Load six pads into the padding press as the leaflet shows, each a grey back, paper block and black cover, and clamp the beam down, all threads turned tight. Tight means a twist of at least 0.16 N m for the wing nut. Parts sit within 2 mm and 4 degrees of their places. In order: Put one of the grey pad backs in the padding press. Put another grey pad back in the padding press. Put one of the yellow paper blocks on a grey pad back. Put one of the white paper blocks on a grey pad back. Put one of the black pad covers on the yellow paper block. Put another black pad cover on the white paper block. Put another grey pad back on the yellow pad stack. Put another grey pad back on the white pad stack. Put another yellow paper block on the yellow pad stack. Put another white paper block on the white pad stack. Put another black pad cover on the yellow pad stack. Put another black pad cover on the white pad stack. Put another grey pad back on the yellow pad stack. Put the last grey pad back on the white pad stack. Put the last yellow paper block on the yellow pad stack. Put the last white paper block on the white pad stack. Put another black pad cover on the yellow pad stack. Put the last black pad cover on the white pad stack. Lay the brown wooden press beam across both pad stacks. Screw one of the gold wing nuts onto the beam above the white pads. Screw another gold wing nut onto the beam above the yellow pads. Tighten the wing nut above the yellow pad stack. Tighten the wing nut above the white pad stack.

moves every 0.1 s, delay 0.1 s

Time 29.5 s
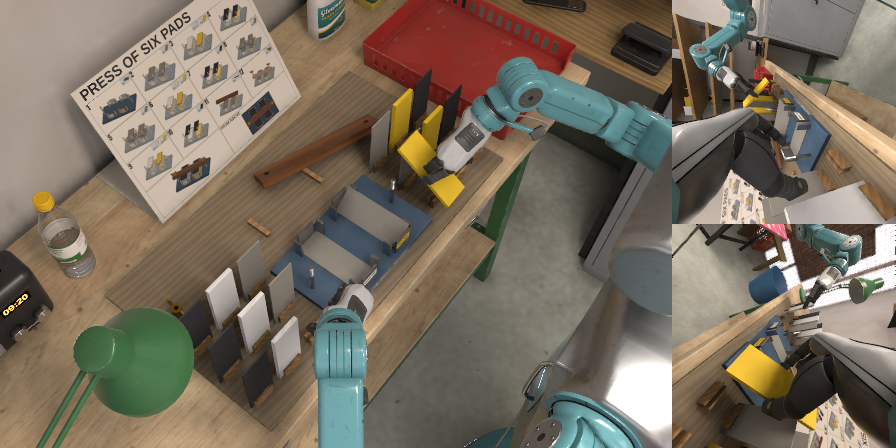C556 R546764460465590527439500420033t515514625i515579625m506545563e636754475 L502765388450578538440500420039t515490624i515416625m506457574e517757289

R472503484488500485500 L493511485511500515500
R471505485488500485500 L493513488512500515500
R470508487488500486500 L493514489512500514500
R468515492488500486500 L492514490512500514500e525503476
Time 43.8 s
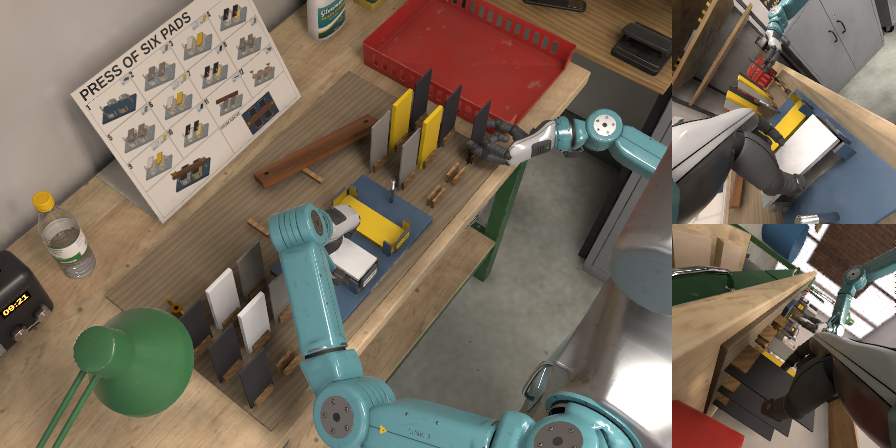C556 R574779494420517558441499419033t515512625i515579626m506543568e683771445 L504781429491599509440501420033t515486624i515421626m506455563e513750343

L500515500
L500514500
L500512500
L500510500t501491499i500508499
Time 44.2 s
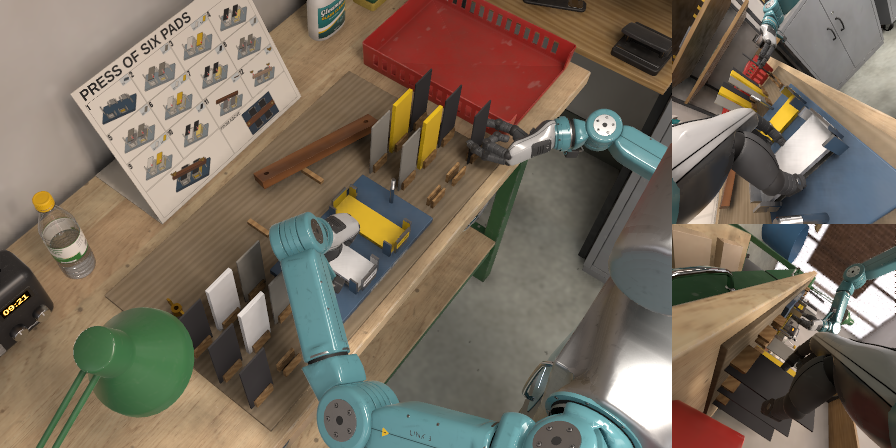C556 R574779494420517558441499419033t515512625i515579626m506543568e683771445 L504787429491599509440501420033t515486624i516421626m506455563e514753342

Lt500497500i500503500
Lt500501500i500499500
L500500500i500499500
Lt500502500i500498500
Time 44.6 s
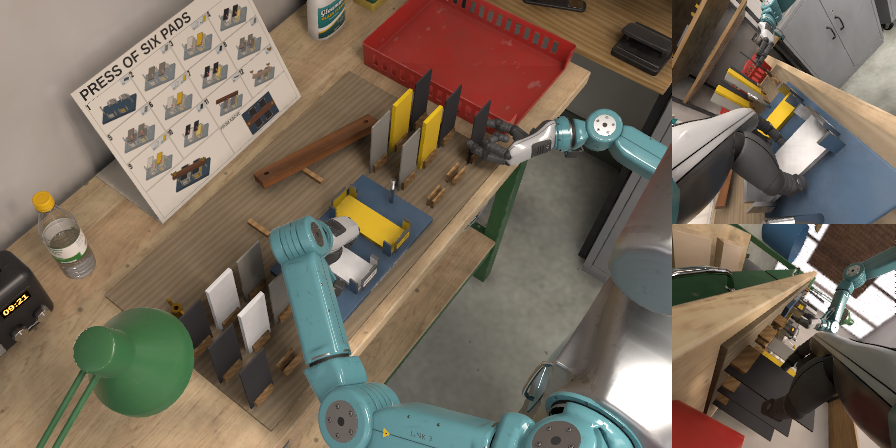C556 R574779494420517558441499419033t515512625i515579626m506543568e683771445 L504789429491599509440501420035t515487625i515419626m506455563e515754342

Lt500503500i500498500
Lt500504500i500497500
Li500498500m500500502
Lt500501500m500501505
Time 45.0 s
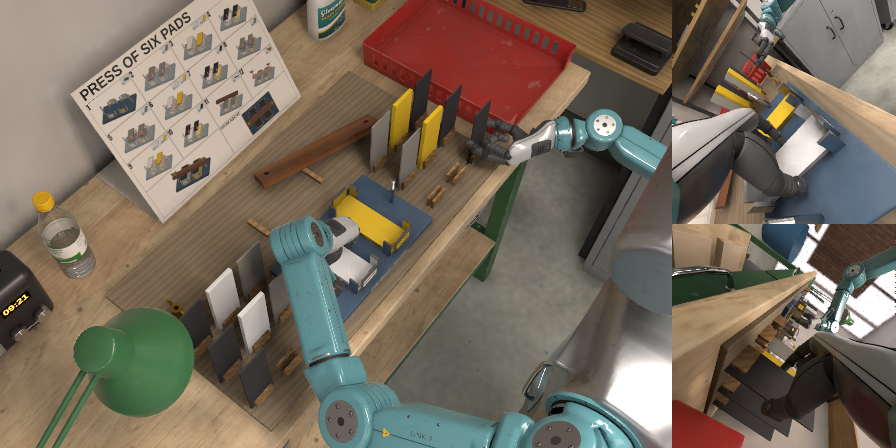C556 R574779494420517558441499419033t515512625i515579626m506543568e683771445 L504789429491599509440501420039t515490625i515416626m506455563e515754342

Lm500500506
Lm500500506
Lm500500506
hold
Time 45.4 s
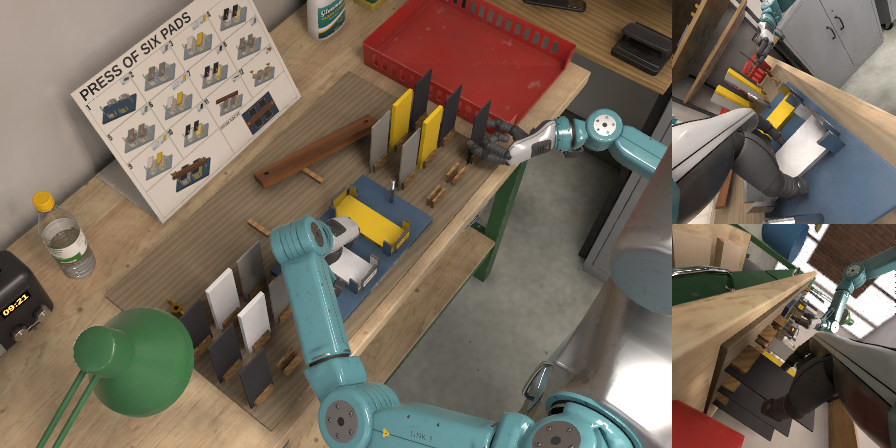C556 R574779494420517558441499419033t515512625i515579626m506543568e683771445 L504789429491599509440502420040t515491625i515416626m506456570e515754342

Lm500501503
Rt500503500i500497500
Rt500499500i500499500
Ri500501500
Rt500498500i500502500
Rt500498500i500503500
Rt500497500i500503500
Rt500499500i500503500m500500502
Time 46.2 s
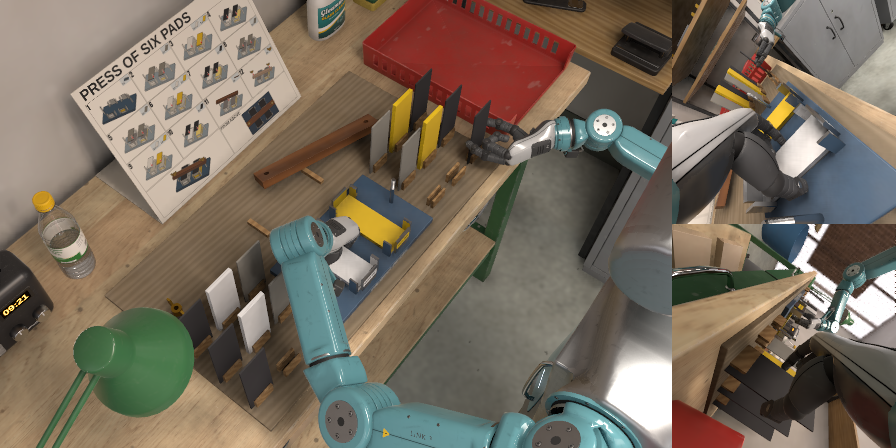C556 R574779494420517558441499419038t515509625i515582626m506543568e683771445 L504789429491599509440501420039t515491625i515416626m506457574e515754342

Rm500500504
Rm500500505
hold
hold
Rm500500501
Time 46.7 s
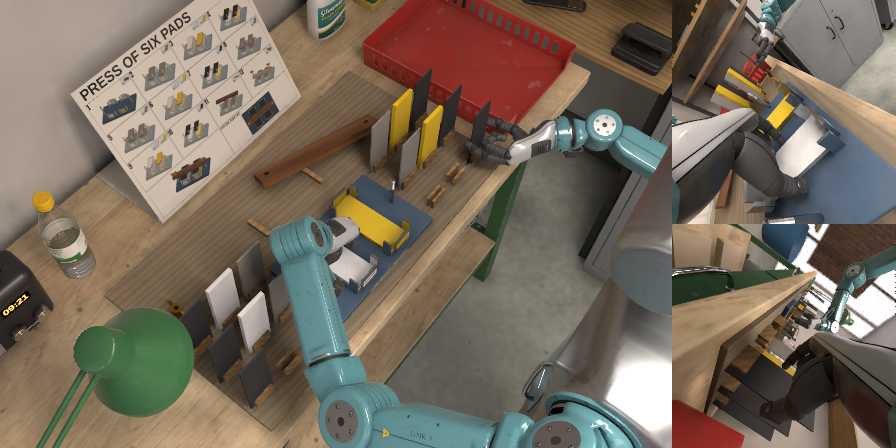C556 R574779494420517558441499419039t515509625i515584626m506543573e683771445 L504789429491599509440501420039t515491625i515416626m506457574e515754342

R499500500
hold
R499500501
hold
Rt500503500i500497500
hold
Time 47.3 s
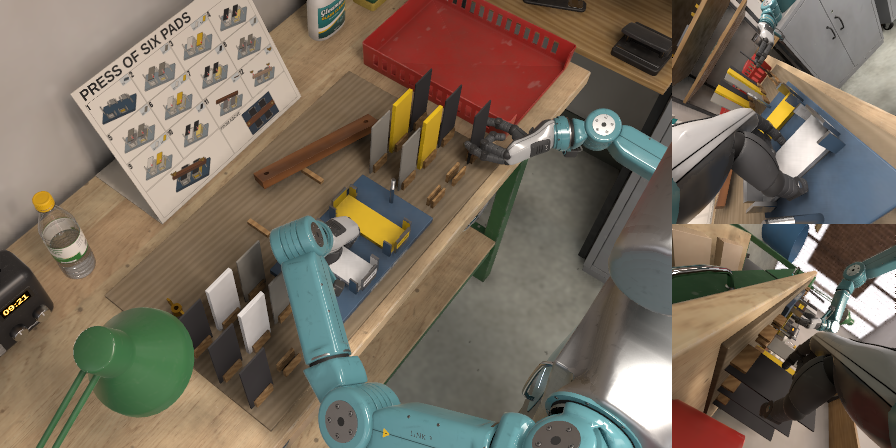C556 R574779494420517558441499419039t515509625i515584626m506543574e683771445 L504789429491599509440501420039t515491625i515416626m506457574e515754342

Rt500503500i500497500
Rt500503500i500495500
Rt500503500
Rt500499500i500499500
Rt500504499i500496499m500500499
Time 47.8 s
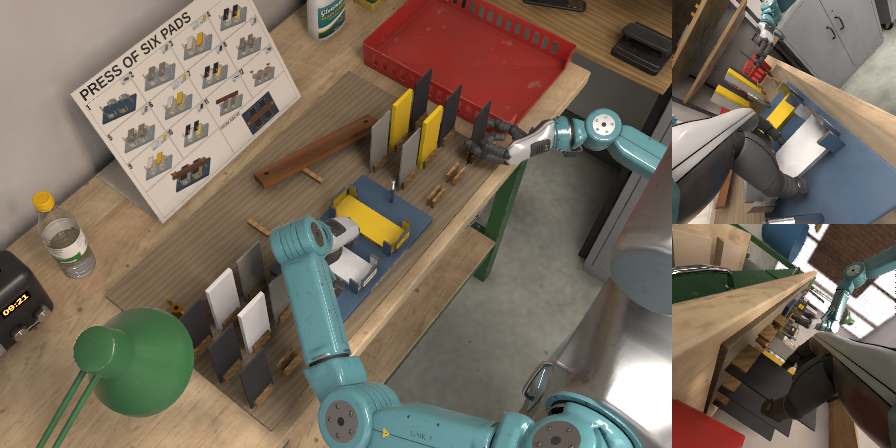C556 R574779494420517558441499419034t515512625i515579626m506543574e683771445 L504789429491599509440501420039t515491625i515416626m506457574e515754342

Rm500500497
Rt500506499i500495499
Rt500506500i501495500m500500497
Rm500500497
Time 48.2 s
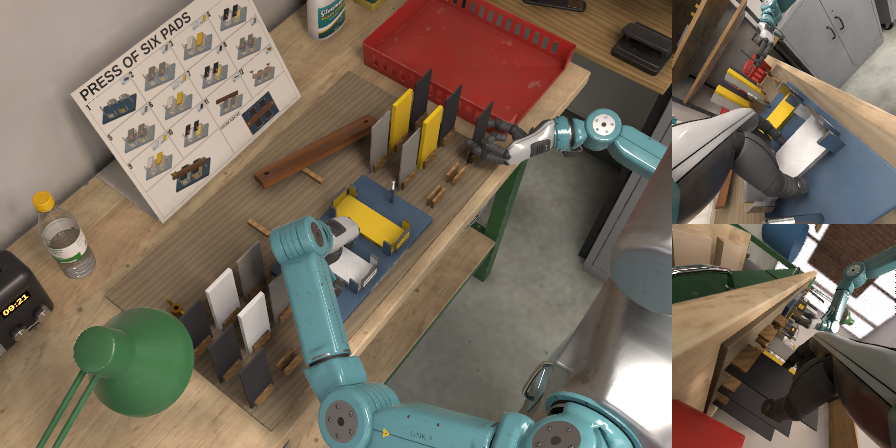C556 R574779494420517558441499419033t515513624i515578625m506543571e683771445 L504789429491599509440501420039t515491625i515416626m506457574e515754342

hold
Rm500501498
Rt500504500
Rt500502500i500498500
Rt500499500i500501500m500499501
Rt500499500
Rt500498500i500502500
Rt500498500i500502500
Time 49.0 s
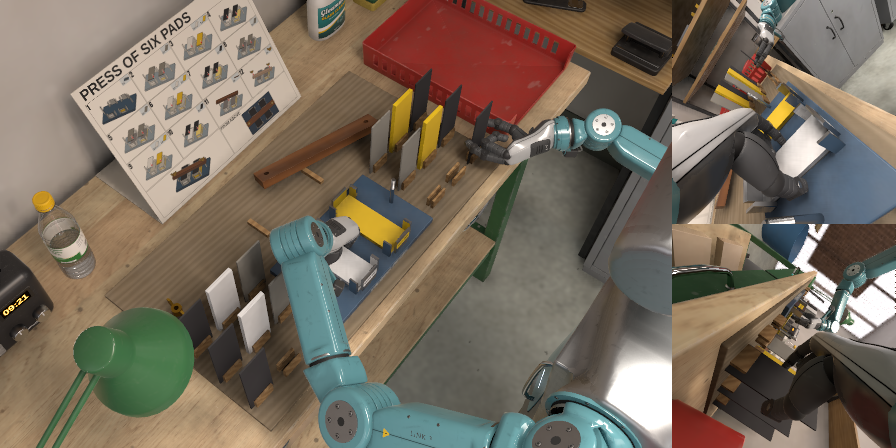C556 R574779494420517558441499419035t515511625i515580626m506543569e683771445 L504789429491599509440501420039t515491625i515416626m506457574e515754342

Rt500497500i500503500
Rt500499500i500503500m500500502
Rm500500504
hold
Rm500501503
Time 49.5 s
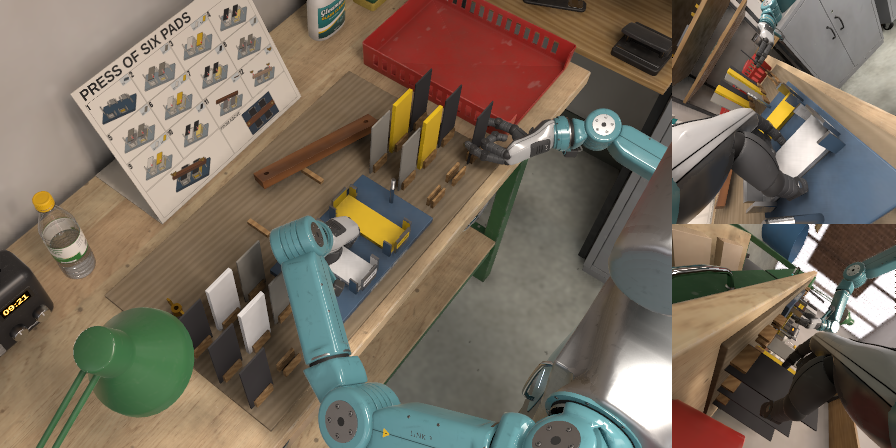C556 R574779494420517558441499419038t515510625i515583626m506543571e683771445 L504789429491599509440501420039t515491625i515416626m506457574e515754342

hold
hold
R501500499m500500501
R502500498
hold
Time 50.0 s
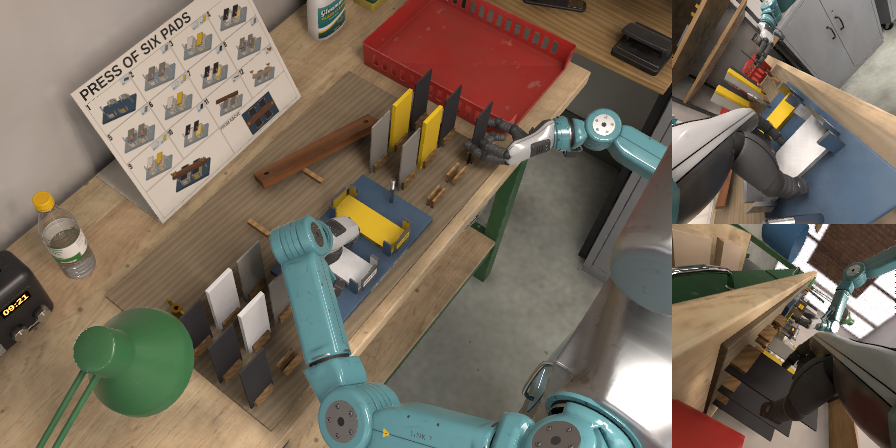C556 R574779494420517558441499419039t515510625i515584626m506544574e683771445 L504789429491599509440501420039t515491625i515416626m506457574e515754342

hold
Rt500502500i500498500
Rt500504500i500495500
Rt500504500
Rt500504500i500495500
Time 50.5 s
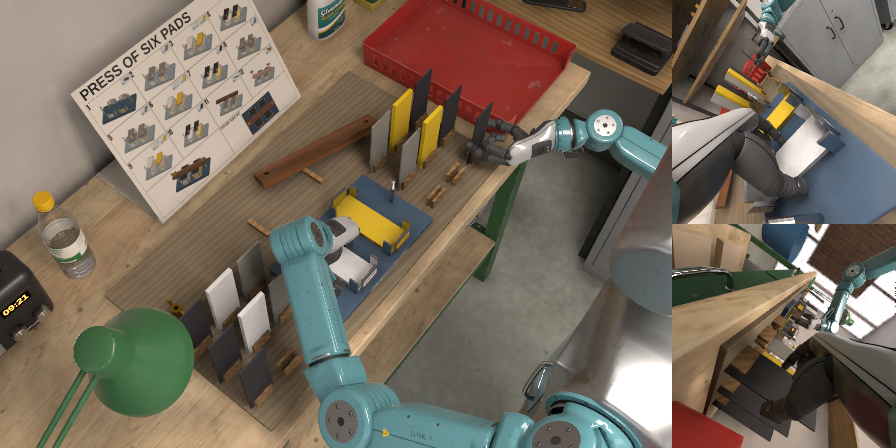C556 R574779494420517558441499419036t515511625i515582626m506544574e683771445 L504789429491599509440501420039t515491625i515416626m506457574e515754342

Rt500501500i500498500
Rt500504500i500496500m500500498
Rm500500497
Rt500505499i500495499m500500497
Ri501495499m500500497
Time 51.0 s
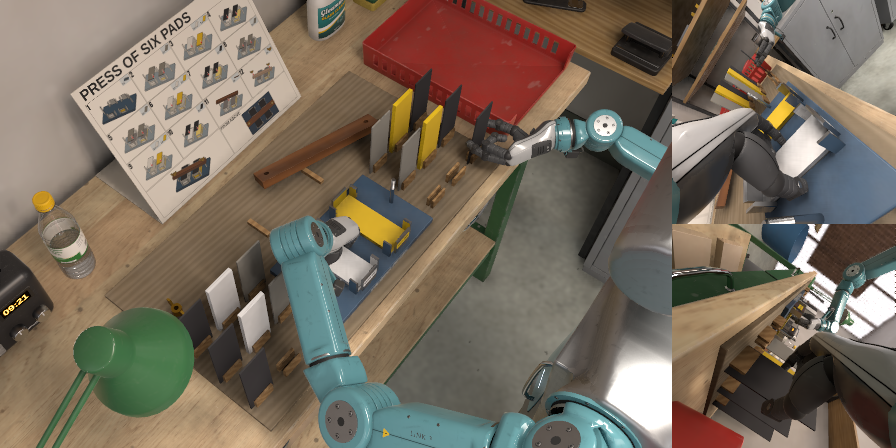C556 R574779494420517558441499419034t515513625i515579626m506544571e683771445 L504789429491599509440501420039t515491625i515416626m506457574e515754342

Rm500500497
Rt501505500m500500497
hold
R501496500 L500496500
R501489500e506491508 L500487500
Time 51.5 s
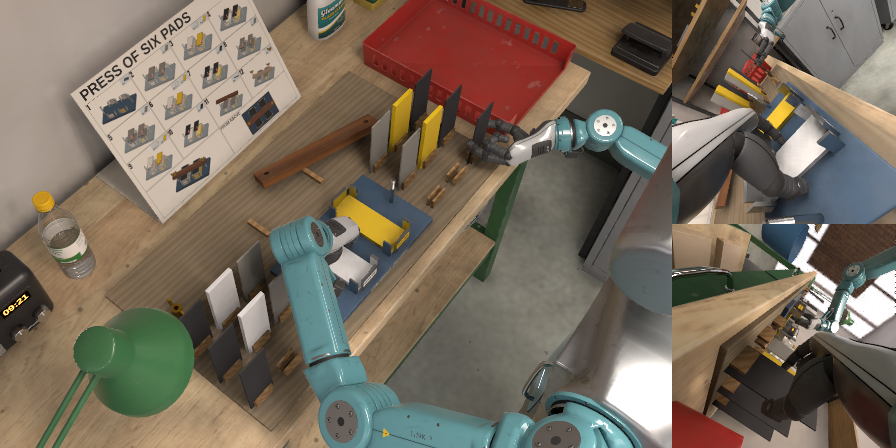C556 R574779494420517558441499419034t515512624i515579625m506544568e683771445 L504789429491599509440501420039t515491625i515416626m506457574e515754342

R499480498499500498500e510483515 L500474498499500499500
R497474495497500495500e512474523 L501460494
R494474491494500492500e513463531 L503456484498501498500
R490481486490500488500 L503461469497501498500
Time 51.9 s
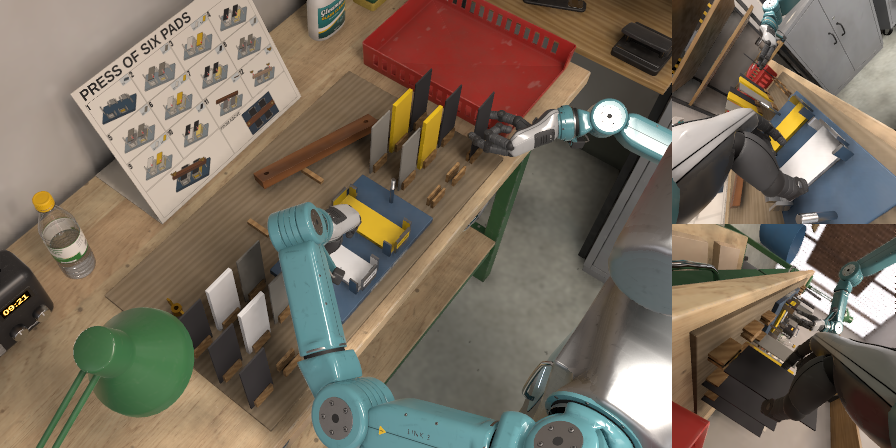C556 R574770493421523557441500419034t516513624i515579625m506544568e687765451 L505776427492599508440501420039t515491625i515416626m506457574e513750342

R488487483488500486500 L500472459500500501500
R488489483487500485500 L493485454505500507500e487505452
R488490483487500485500 L488495454509500512500
R488490484487501485500 L486499456511500514500
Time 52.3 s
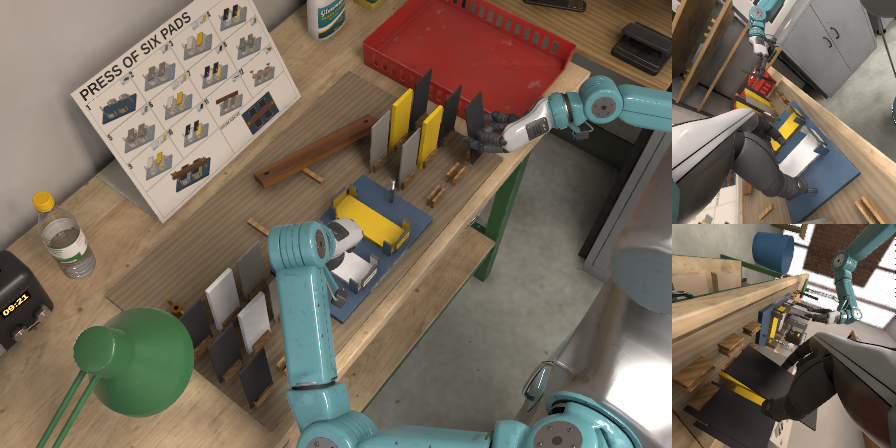C556 R569765485429548552441500419034t516513624i515579625m506544568e687745467 L504766410485598511440500420039t515491625i515416626m506457574e508749329

R487490484487501485500 L486500457512500514500
R485491484487501484500 L486500458512500514500
R480494482488500484500 L486500458512500514500
R475496479488500485500 L485500459512500515500
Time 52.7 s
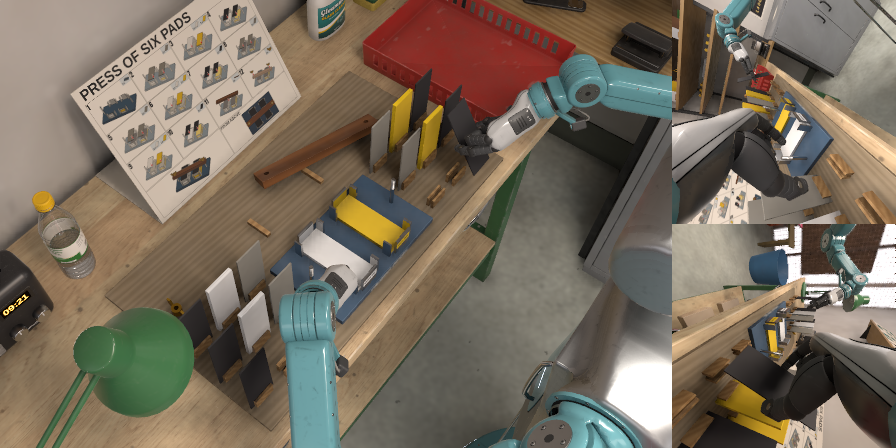C556 R564763478444571542440500420034t516513624i515579625m506544568e675743475 L498765392464589527440501420039t515491625i515416626m506457574e509752303

R470498477487500485500 L486502461512500515500
R467500476487500485500 L487505465512500514500
R464502476488500485500 L488508471512500514500
R464503475488500485500 L489511477512500515500
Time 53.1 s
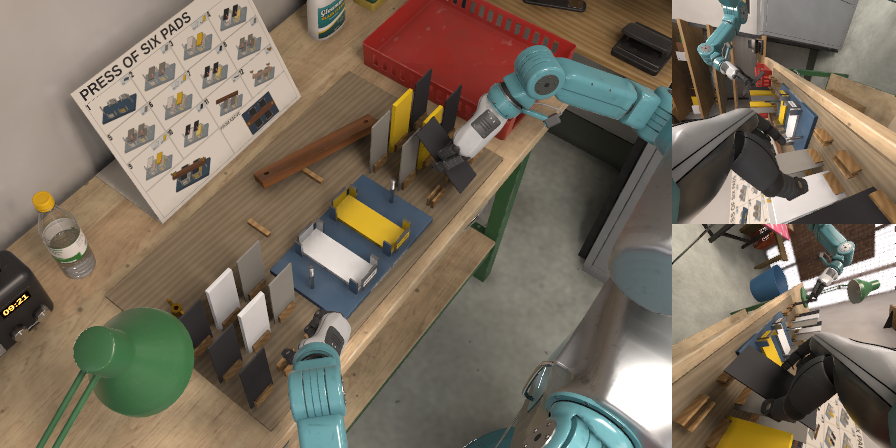C556 R552763467462588528440500420034t516513624i516579625m506544568e650749479 L492766377446573541440501420039t515491625i515416626m506457574e518748276

R464503475488500485500 L489513481511500515500
R464503475488500485500 L490514483512501515500e523491472
R464505477488500486500 L491515484512501515500e522496478
R464508480488500487500 L491515485512500514500e521501483
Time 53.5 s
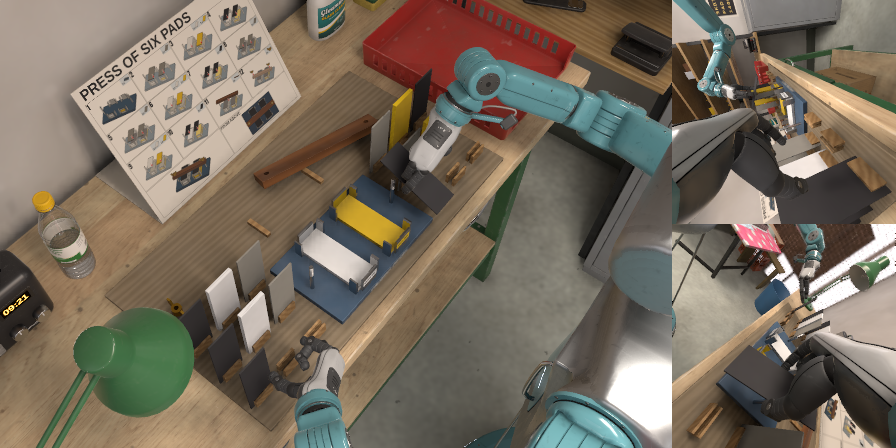C556 R538765455484598512440500420034t516513624i515579625m506544568e624748476 L488770369432551552439500421039t515491625i515416626m506457574e529742261

R465513485488500487500 L490514486511499514500e528522491
R465521493489500488500 L488515485511499514500e544551501
R469526499490501490500 L489515485511500514500
R477522501493501493500 L492512488510500513500
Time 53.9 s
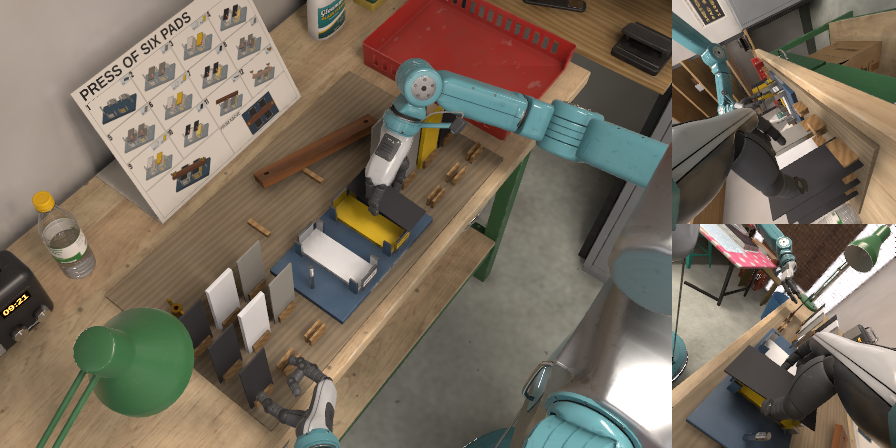C556 R524772449504600496440499420034t516513624i515579625m506544568e604744467 L483776363424528558440501420039t515491625i515416626m506457574e542752257

R486515502496500496500 L495509492507500510500
R494507502
hold
R500501501500501501500
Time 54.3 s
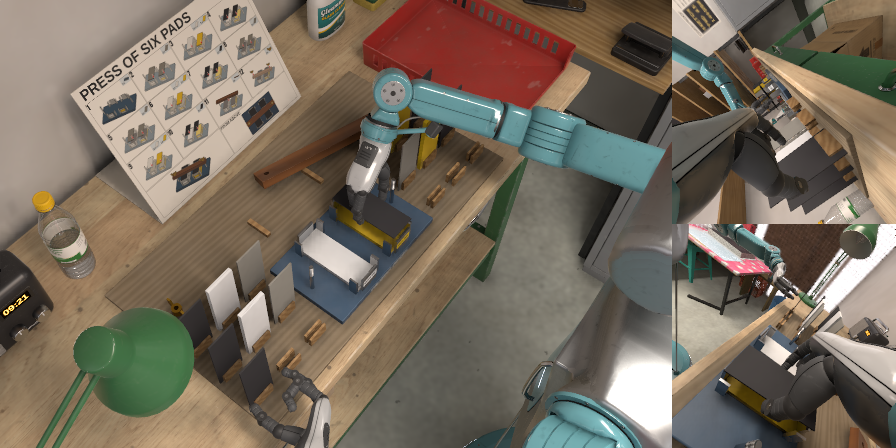C556 R520777449510599490440498420034t516513624i515579625m506544568e594740460 L481778360421514560439500420039t515491625i515416626m506457574e556768264

R500501501
Rt499505500m500500499
R499502501500501499500 L497501502
R499507501499501497500 L494501505500501499500
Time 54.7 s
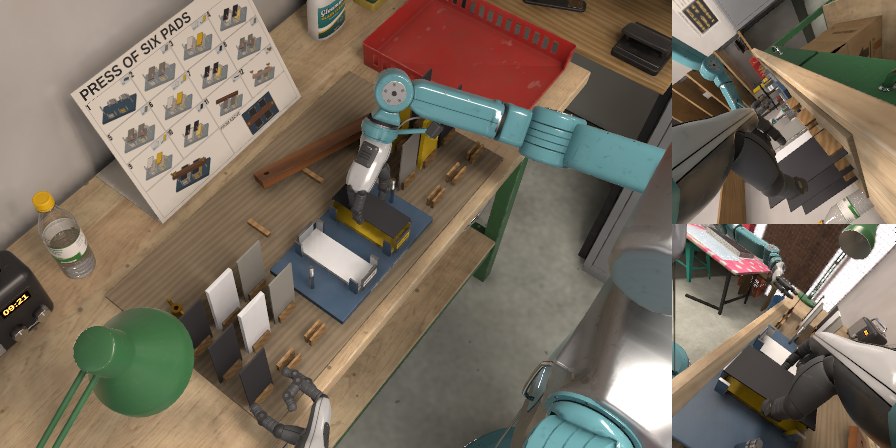C556 R519778449510599490439498421034t515512624i515579625m506544567e595740460 L481778360421515560440500420039t515491625i515416626m506457574e556768264

R499510501499501497500 L491501507499501498500
R499511501 L490501508
R500511500 L490501508499501499500
R500512500 L492501507
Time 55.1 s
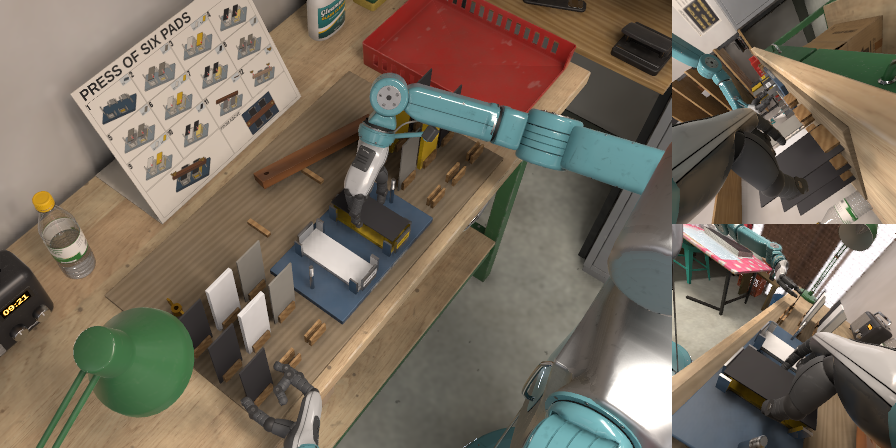C556 R519782449513599489438499421034t515512625i515579625m506544567e593740459 L477779363422516561439501421039t515491625i515416626m506457574e551768266

R500513500 L495500504
R500513500
R500511500
R500508500
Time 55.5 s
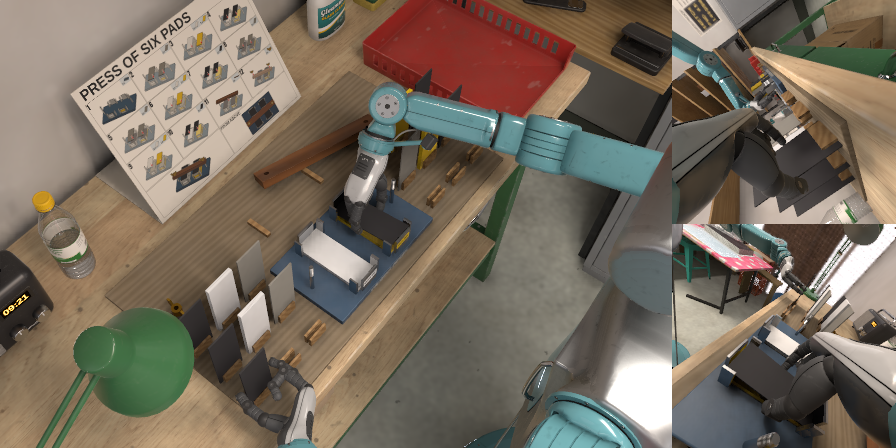C556 R519787449513599489438499421034t515513625i515579625m506544567e593742458 L476779365423517561438501421039t515491625i515416626m506457574e549768268

R500505500
hold
Rt501505500i500495500
Rt501503500i500497500 Lt500497500i500503500
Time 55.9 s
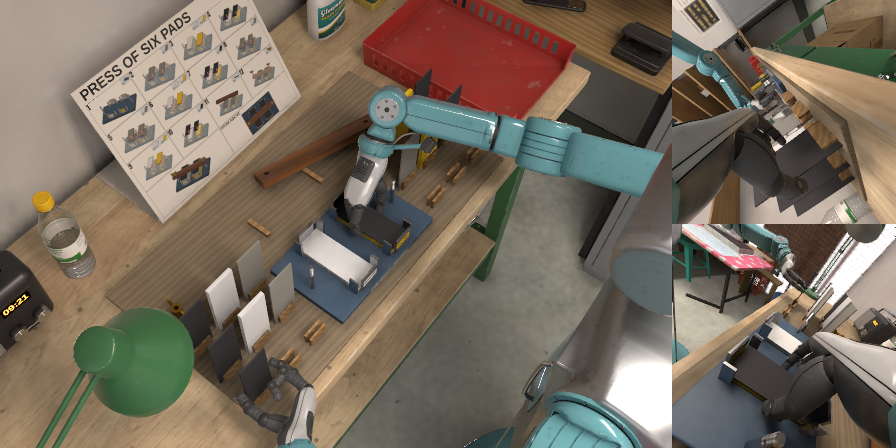C556 R519789449513599489438499421033t515513625i515579625m506544567e593743457 L476779364423517561438501421039t515491625i515416626m506457574e549768268

Rt500501500i500499500 Lt500496500i500504500
Rt500499500i500501500 Lt500496500
Rt499498500i500501500 Lt500496500i500505500
Rt500498500i500502500 Lt500501500i500501500
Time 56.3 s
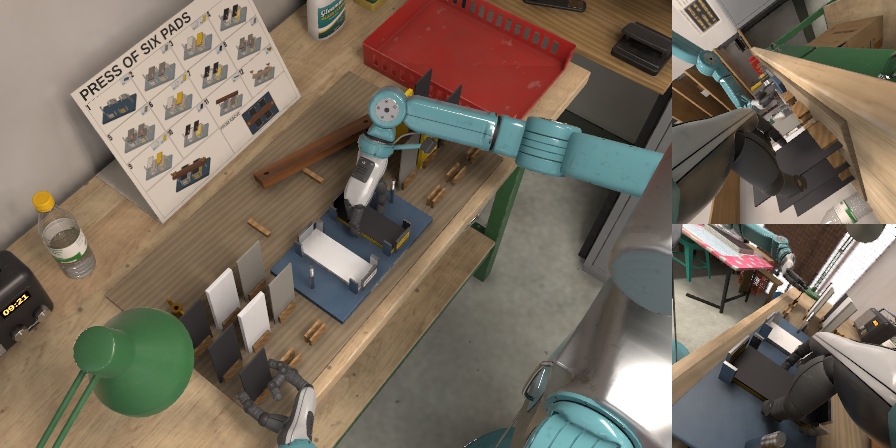C556 R519789449513599489438499421035t515512625i515580625m506544567e593743457 L476779364423517561438501421035t515487625i515419626m506457574e549768268

Rt500497500i500502500 Lt500498500i500503500m500500499
Rt500499500 Lt500496499i500504499m500500497
Ri500502500m500500503 Lt500494499i500505499
Rm500500505 Lm500500497
Rm500500505 Lm500500497
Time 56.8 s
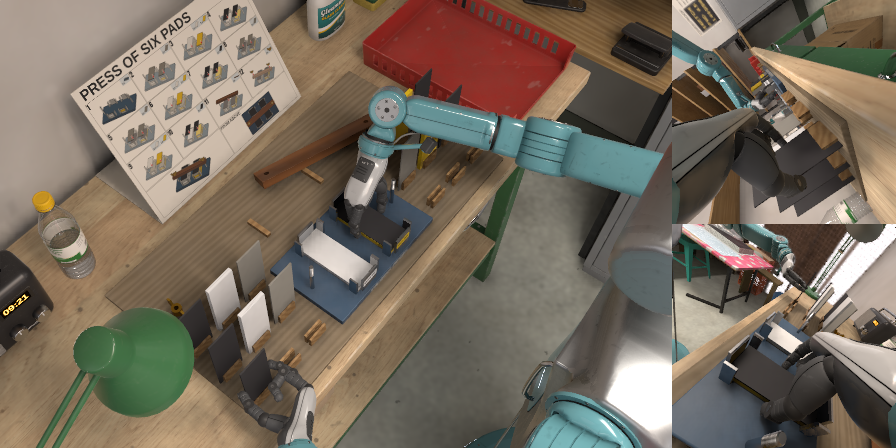C556 R519789449513599489438499421038t515510625i515583625m506544569e593743457 L476779365423517561438501421033t515487624i515421625m506457572e549768268

Rm500500504 Lt500495500i501505500m500500497
Lm500500497
hold
Rm500500501
R500494500 L500495500
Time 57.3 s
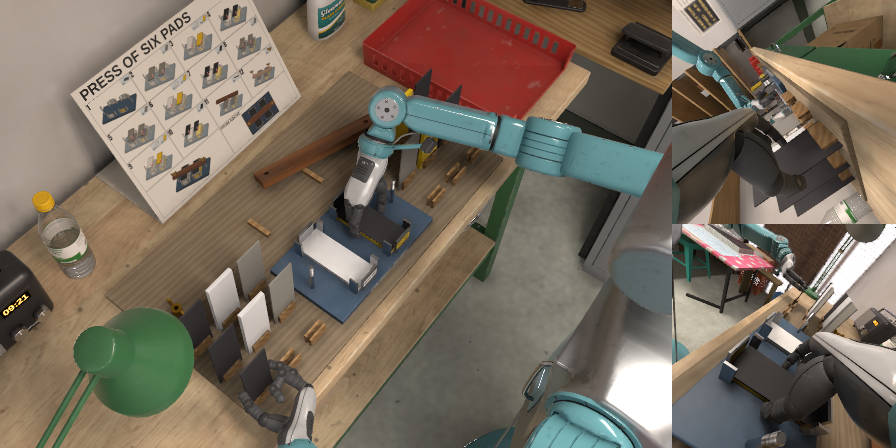C556 R519789449513599489438499421038t515510625i515583625m506544574e593743457 L476779365423517561438501421033t515487624i515420625m507457567e549768268

R500485500 L500488500e494491494
R502470501501500501500 L501480501499500499500e486481488
R505456502502500502500 L503474503497500497500
R511454505506499506500 L507476507494500493500
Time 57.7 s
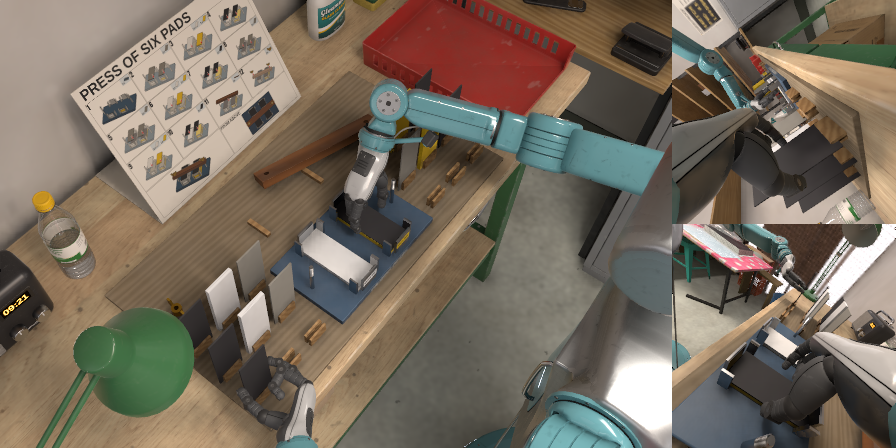C556 R519782449512599489438499421038t515510625i515583625m506543574e594741459 L476774365423518561438500421033t515487624i515420625m507457567e546764265

R517461507510499511500 L511483512491500489500
R520475509512499513500 L514488515489500487500
R519486510512499514500 L514490514488500486500
R517494510512499515500 L512491512488500485500
